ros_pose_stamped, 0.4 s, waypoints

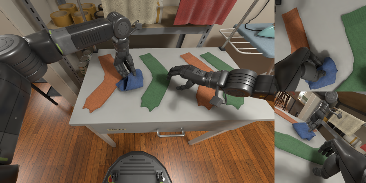R 474 -173 863, 29 35 -89, 58 68 45, 47, tips 15 16 125, 21 78 125, 4 78 125, -12 78 122, -28 80 110. L 538 23 859, -45 -46 -77, -53 -55 64, 6, tips 14 -32 126, 19 -53 126, 2 -52 127, -13 -49 122, -28 -50 110. Base. Head 0 46. Camera 154 -1 1253, 57 0 -82, 0 -100 0
right_pose: {position: {x: 0.4743, y: -0.1727, z: 0.8631}, orientation: {x: 0.336, y: 0.913, z: 0.219, w: 0.080}}
right_gripper: {position: 0.0474}
right_thumb: {thumb_x: 0.0147, thumb_y: 0.0158, thumb_z: 0.1245}
right_index: {index_x: 0.0209, index_y: 0.0781, index_z: 0.1249}
right_middle: {middle_x: 0.0036, middle_y: 0.0783, middle_z: 0.1253}
right_ring: {ring_x: -0.0123, ring_y: 0.0784, ring_z: 0.1215}
right_little: {little_x: -0.0281, little_y: 0.0801, little_z: 0.1097}
left_pose: {position: {x: 0.5377, y: 0.0227, z: 0.8585}, orientation: {x: 0.872, y: -0.353, z: -0.131, w: 0.315}}
left_gripper: {position: 0.0061}
left_thumb: {thumb_x: 0.0144, thumb_y: -0.0315, thumb_z: 0.1256}
left_index: {index_x: 0.0191, index_y: -0.0534, index_z: 0.1264}
left_middle: {middle_x: 0.0021, middle_y: -0.0519, middle_z: 0.1274}
left_ring: {ring_x: -0.0127, ring_y: -0.0494, ring_z: 0.1222}
left_little: {little_x: -0.0282, little_y: -0.0501, little_z: 0.1099}
base: {forward: 0.0000, left: 0.0000, turn_left: 0.000}
head: {pan: -0.001, tilt: 0.797}

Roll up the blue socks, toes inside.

right_pose: {position: {x: 0.4740, y: -0.1731, z: 0.8631}, orientation: {x: 0.336, y: 0.913, z: 0.219, w: 0.080}}
right_thumb: {thumb_x: 0.0146, thumb_y: 0.0155, thumb_z: 0.1243}
right_index: {index_x: 0.0208, index_y: 0.0789, index_z: 0.1254}
right_middle: {middle_x: 0.0036, middle_y: 0.0784, middle_z: 0.1253}
right_ring: {ring_x: -0.0122, ring_y: 0.0779, ring_z: 0.1215}
right_little: {little_x: -0.0280, little_y: 0.0802, little_z: 0.1097}
left_pose: {position: {x: 0.5456, y: 0.0304, z: 0.8620}, orientation: {x: 0.912, y: -0.368, z: -0.070, w: 0.166}}
left_gripper: {position: 0.0497}
left_thumb: {thumb_x: 0.0151, thumb_y: -0.0129, thumb_z: 0.1242}
left_index: {index_x: 0.0217, index_y: -0.0802, index_z: 0.1249}
left_middle: {middle_x: 0.0048, middle_y: -0.0796, middle_z: 0.1251}
left_ring: {ring_x: -0.0133, ring_y: -0.0731, ring_z: 0.1219}
left_little: {little_x: -0.0282, little_y: -0.0753, little_z: 0.1095}
base: {forward: 0.0002, left: 0.0000, turn_left: 0.000}
